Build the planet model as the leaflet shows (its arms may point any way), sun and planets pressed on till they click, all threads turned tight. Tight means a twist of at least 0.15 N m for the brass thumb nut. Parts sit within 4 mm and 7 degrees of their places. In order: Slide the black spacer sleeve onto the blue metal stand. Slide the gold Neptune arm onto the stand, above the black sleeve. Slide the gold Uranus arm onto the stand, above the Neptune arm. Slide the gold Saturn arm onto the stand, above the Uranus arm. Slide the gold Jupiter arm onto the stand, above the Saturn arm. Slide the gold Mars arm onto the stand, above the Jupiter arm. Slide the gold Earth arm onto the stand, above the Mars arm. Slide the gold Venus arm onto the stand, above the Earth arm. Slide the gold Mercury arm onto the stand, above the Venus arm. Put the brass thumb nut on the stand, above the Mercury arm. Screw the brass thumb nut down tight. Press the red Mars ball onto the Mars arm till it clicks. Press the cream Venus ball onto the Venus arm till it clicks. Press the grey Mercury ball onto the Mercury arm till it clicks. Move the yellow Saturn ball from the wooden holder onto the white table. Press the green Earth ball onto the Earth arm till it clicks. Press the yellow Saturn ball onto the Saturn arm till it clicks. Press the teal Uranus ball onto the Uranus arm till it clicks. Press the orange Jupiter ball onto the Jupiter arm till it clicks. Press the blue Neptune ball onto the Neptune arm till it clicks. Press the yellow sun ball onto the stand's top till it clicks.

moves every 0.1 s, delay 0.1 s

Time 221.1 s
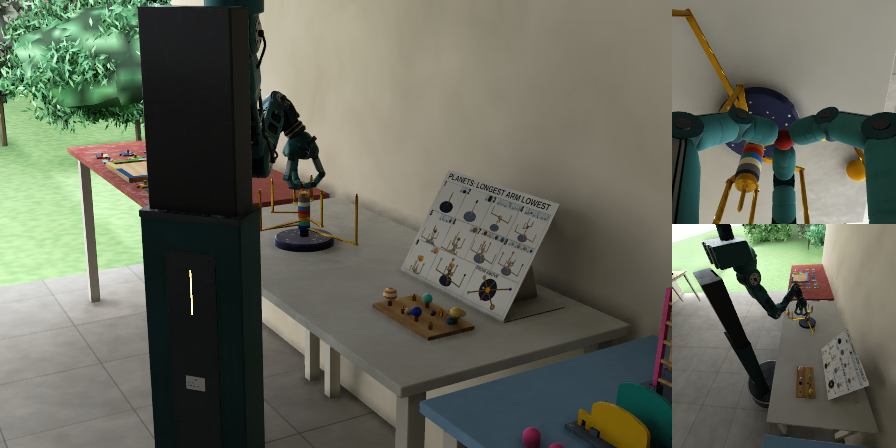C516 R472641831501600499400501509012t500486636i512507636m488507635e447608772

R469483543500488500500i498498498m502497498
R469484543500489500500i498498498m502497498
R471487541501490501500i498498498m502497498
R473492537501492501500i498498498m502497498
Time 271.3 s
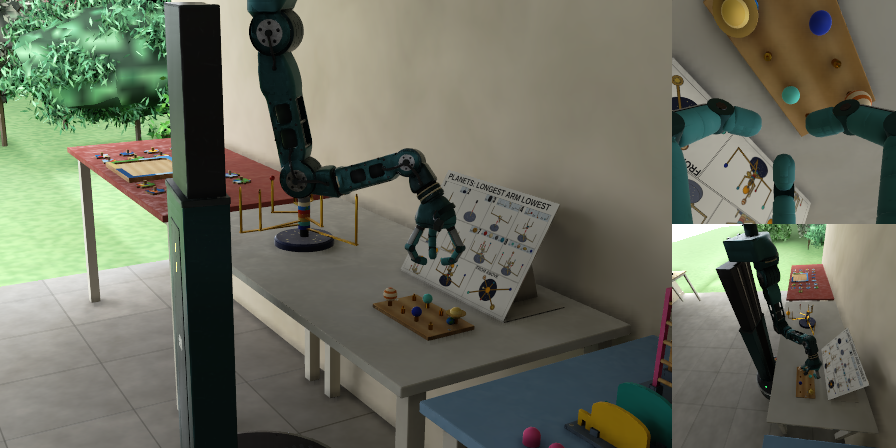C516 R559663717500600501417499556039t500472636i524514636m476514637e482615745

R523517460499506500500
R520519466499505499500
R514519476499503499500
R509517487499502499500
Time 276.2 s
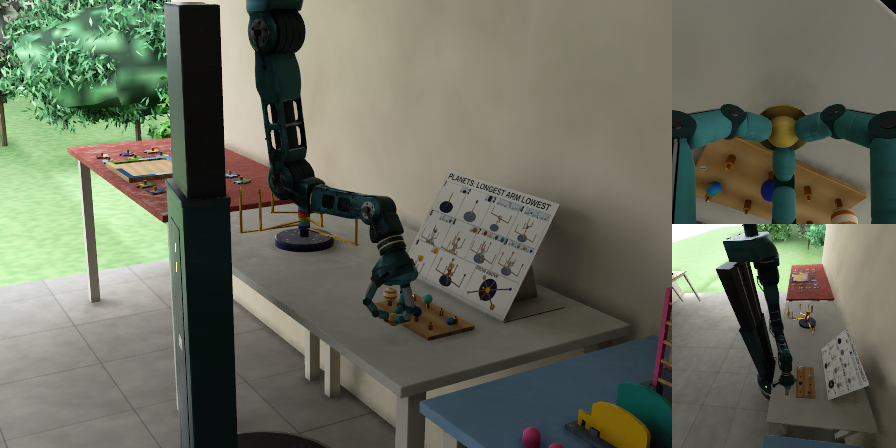C516 R531681685500600501448500586020t500480636i516509636m485508637e473616744

hold
hold
R499507500
R499514499
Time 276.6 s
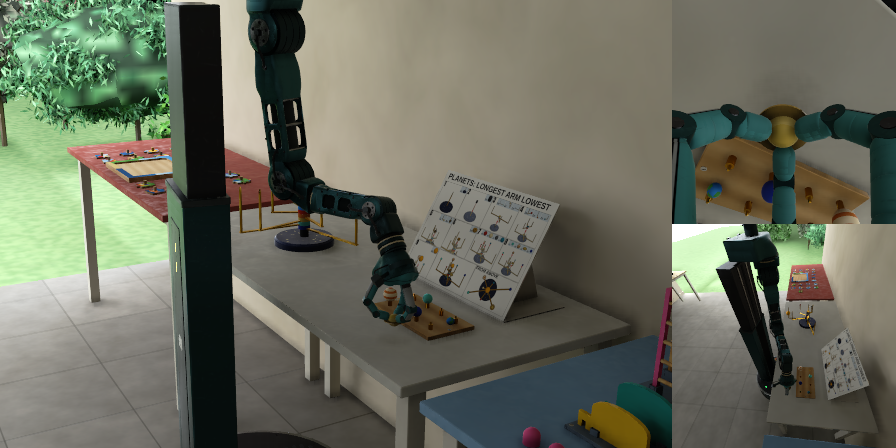C516 R531682685500600500448500586020t500480636i516509636m485508637e473616744

R500514499
R500510500
R500509501m504497497
R500508500m504497497
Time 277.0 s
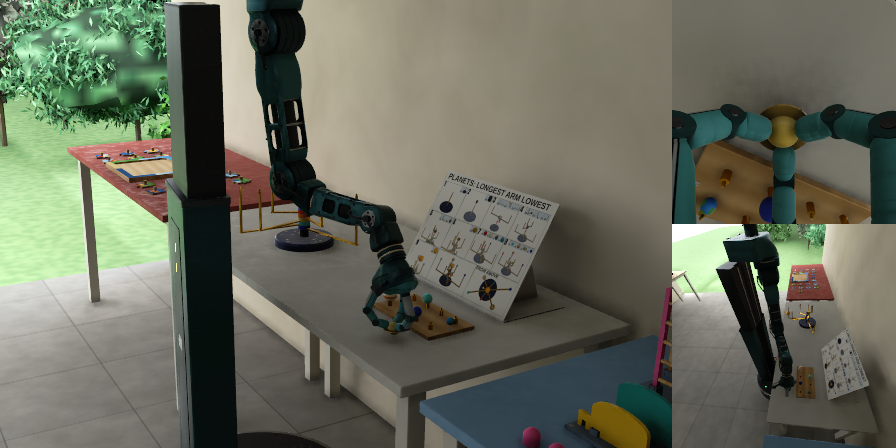C516 R531687685500600500448500586020t500480636i516509636m485508637e473616743

Rm504497497
R500501500
hold
hold
Rt500501500i498499499m502499499
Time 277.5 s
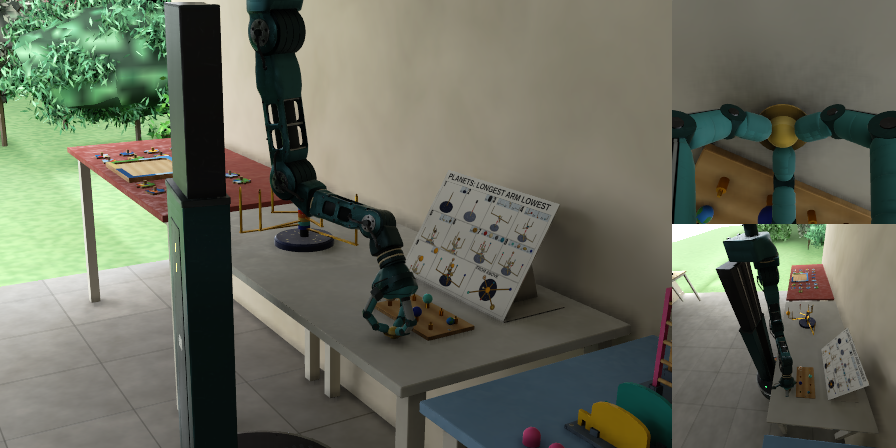C516 R531689685500600500448500586020t500480636i516509636m485508637e474616743

Rt500500499i499500500m501500500
Rt500499500i501501500m499501500
Rt500498500i502501500m498501500
Rt500497500i503502500m497502500
Rt500492500i507504500m492505500
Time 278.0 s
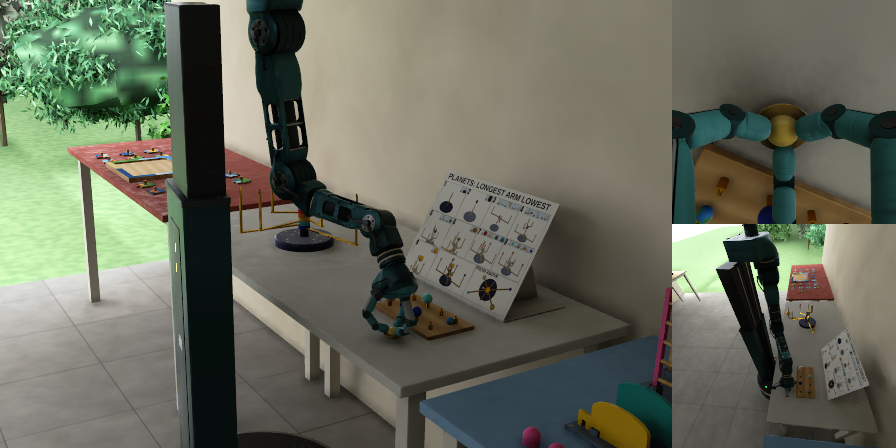C516 R531689685500600500448500586023t500479636i517510637m484509637e474616743

Rt500491501i509505500m490506500
hold
Rt500497500
hold
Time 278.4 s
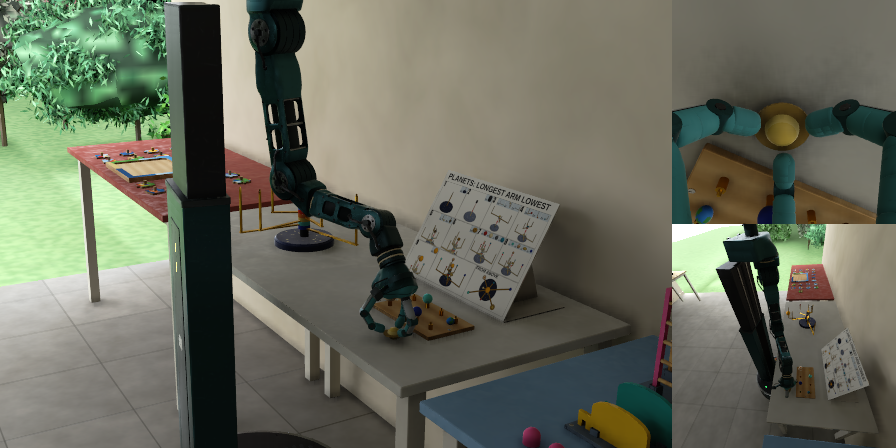C516 R531689685500600500448500586041t500471637i525514637m476514637e474616743

R500496500
R500489500m500500499
R500479500501500500500
R500470500
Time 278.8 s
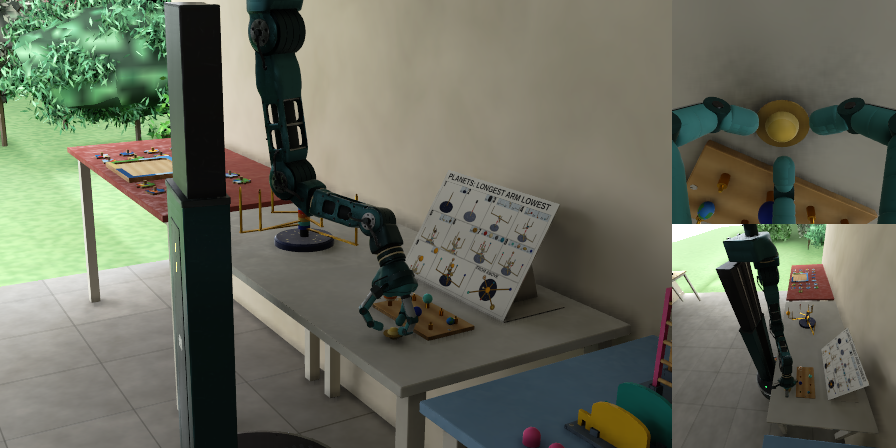C516 R531686685500600500448500586044t500470636i526515637m474515637e473616743

R508468503500498500500
R521473509500495500500
R533483515500492500500
R541495518500491501500
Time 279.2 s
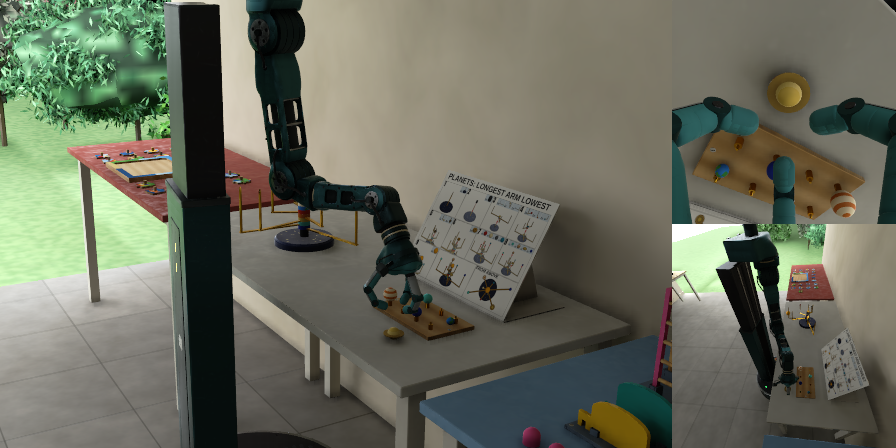C516 R537673687500600500444500583044t500470636i526515637m474515636e476616743

R545502520500490501500
R545503520501489500500
R540505518501490499500
R533510515500493499500
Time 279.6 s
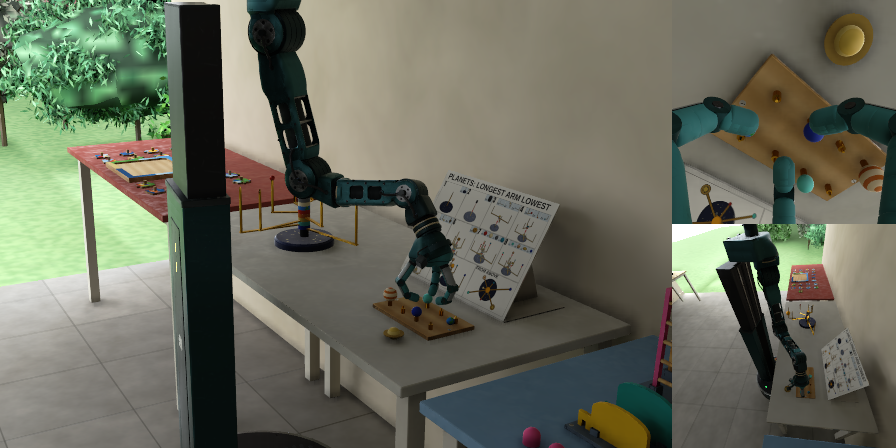C516 R555674695499600500432499574044t500470636i526515637m474515636e487613739

R522514511500495499500
R511516505500497499500
R504512501500498499500
R500506500
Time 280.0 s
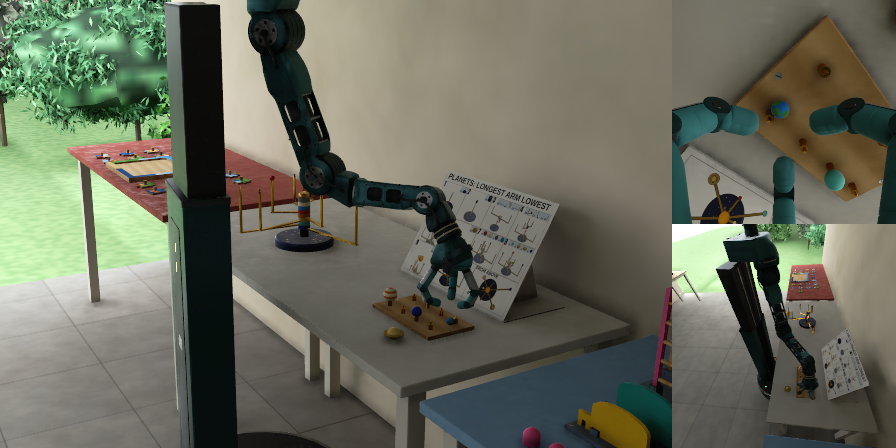C516 R564680699499600500428500569044t500470636i526515637m474515636e492611738

hold
R499500500
hold
Rt500506500i495497500m504498500
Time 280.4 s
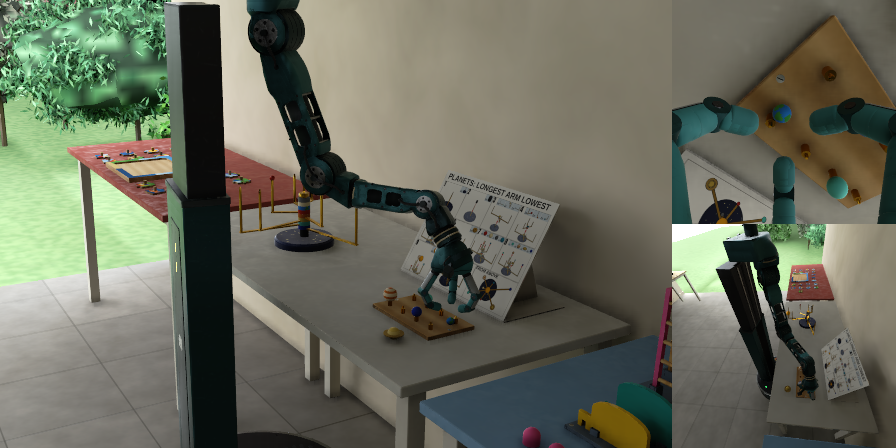C516 R564681699500600500427500568044t500470636i526515637m474515636e492611738

hold
Rm504498500
Rt500503500i496498500m504498500
Rt500502500m503498500
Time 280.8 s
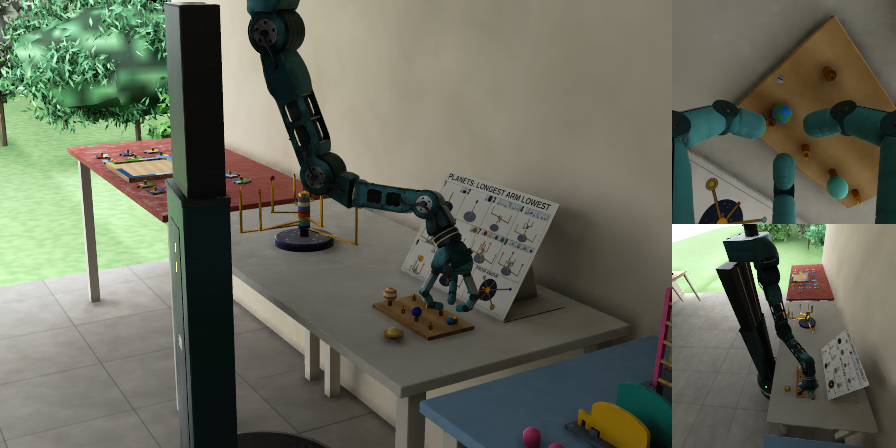C516 R564681699500600500427500568033t500476636i521512637m478513636e492611738

Rt500498500i499499499m501500500
Rt500503498i493496496m506496497
Rt500501500i499500500m501499500
Rt500503499i496497498m505497498
Rt500507497i491495495m509495495
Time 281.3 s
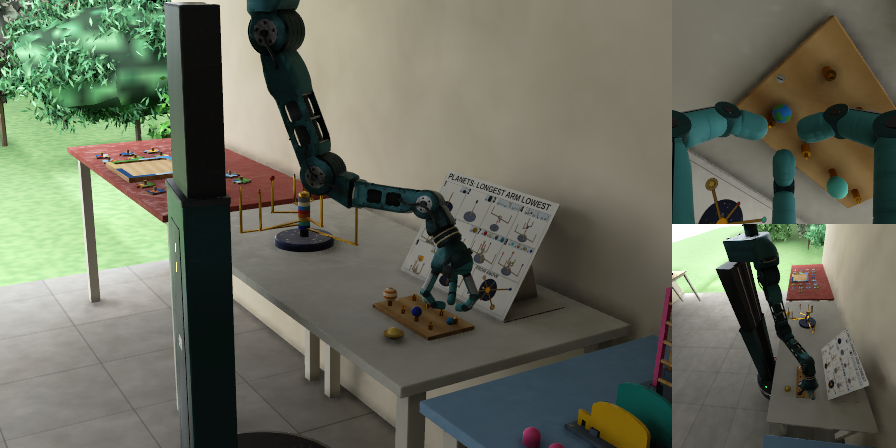C516 R564681699500600500427500568025t500478636i517510635m483510635e492611738

Rt500500501i502501501m498501501
hold
hold
hold
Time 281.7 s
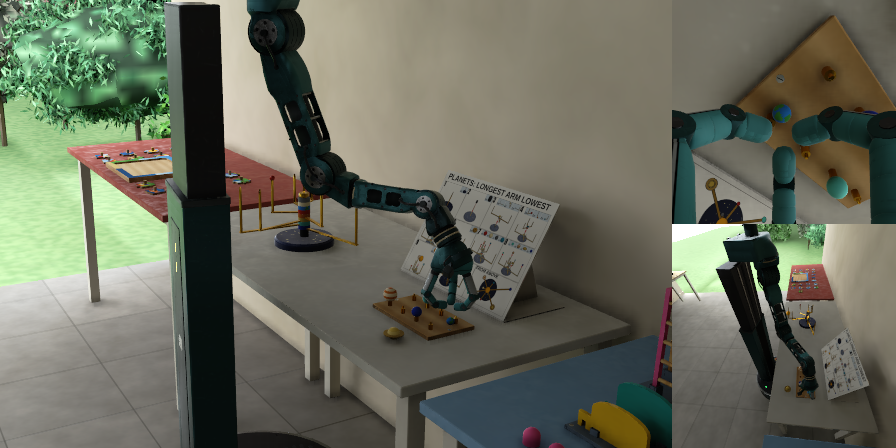C516 R564681699500600500427500568024t500479636i517510635m483510635e492611738

hold
R500507500
R500515501
R500518501
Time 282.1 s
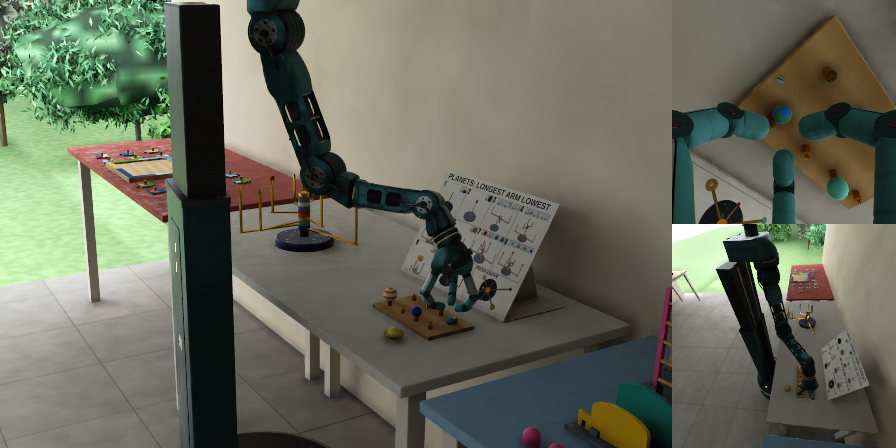C516 R564683699500600500427500568027t500478636i519511636m481511636e492611738

R500517500
R500514500
R500511500
R500506500
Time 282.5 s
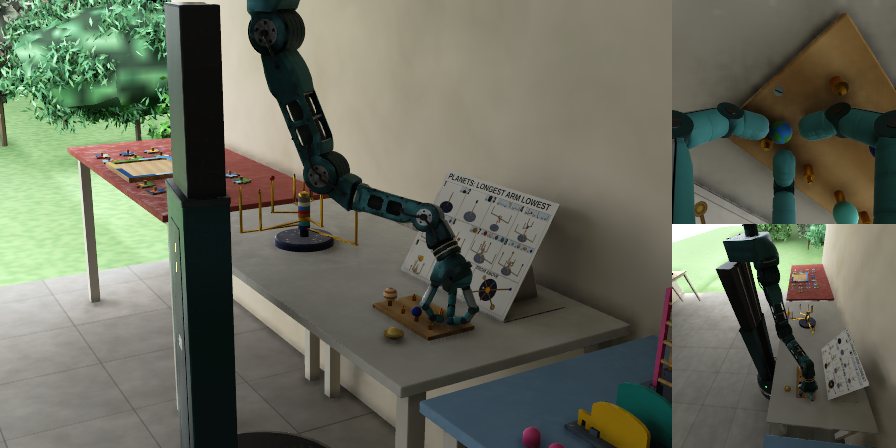C516 R564690699500600500427500568027t500478636i519511636m481511636e494610737

R500502500
hold
hold
Rt500505500i496498500m504498500
hold
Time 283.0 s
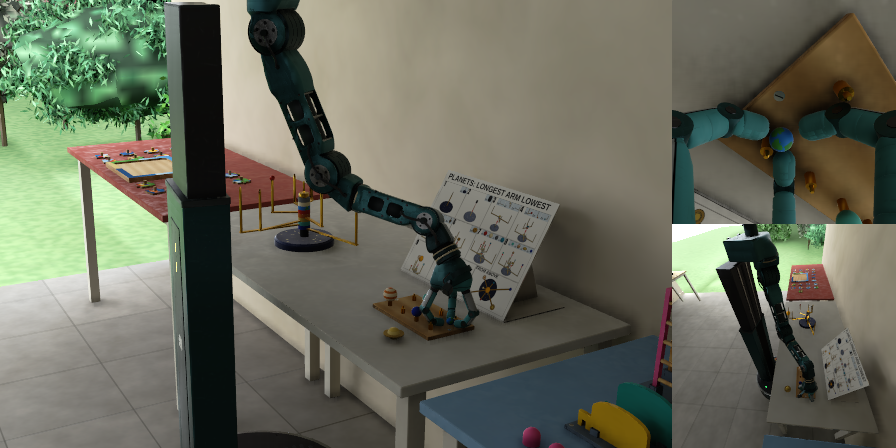C516 R564691699500600500427500568026t500479636i518511636m481511636e494610737

Rt500505500
Rt500504500i496498500m504498500
Rt500503500i496498500m504498500
Rt500504500i496498500m504498500
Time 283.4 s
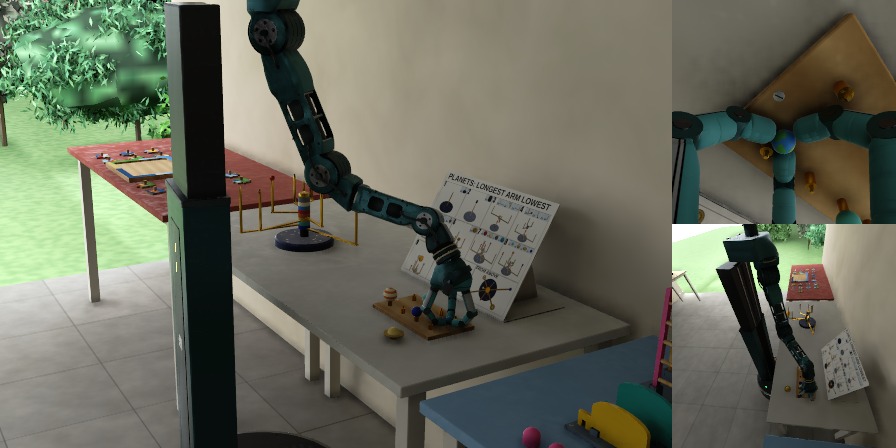C516 R564691699500600500427500568015t500485636i514508636m486508636e494610737

Rt500499500i499500500m501500500
Rt500501498i497498497m503498497
Rt500502498i496498497m504498497
Ri495497497m505497497
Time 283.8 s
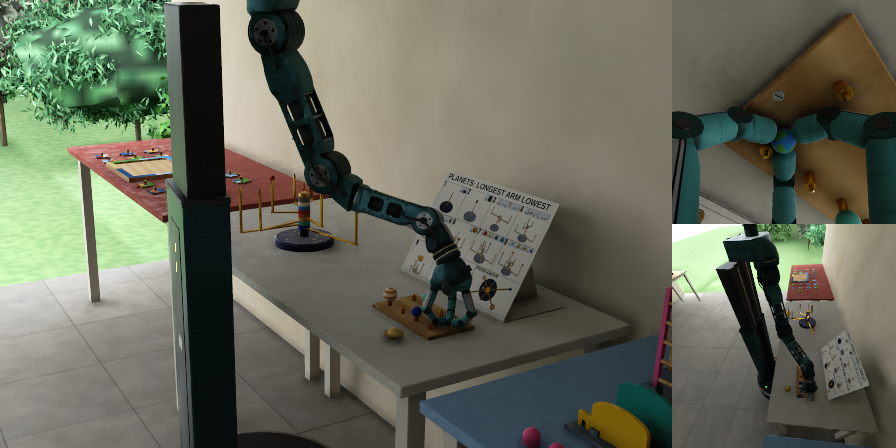C516 R564691699500600500427500568014t500485636i513508636m487508636e494610737

R500495500t500503499i496498498m504498498
R500486500
R500475501
R499464502500498500500
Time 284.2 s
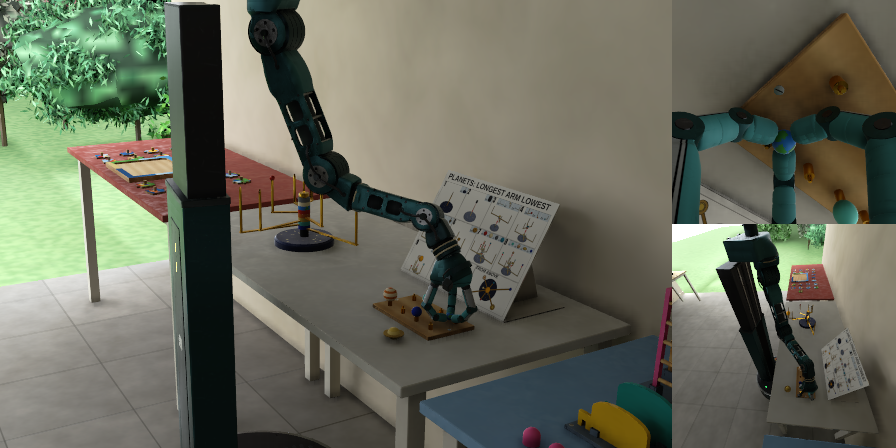C516 R564685699500600500427500569013t500486636i513507636m487508636e492611738

R497455506500496500500
R493452512500496501500
R488454521500495501500
R483461531501494501500
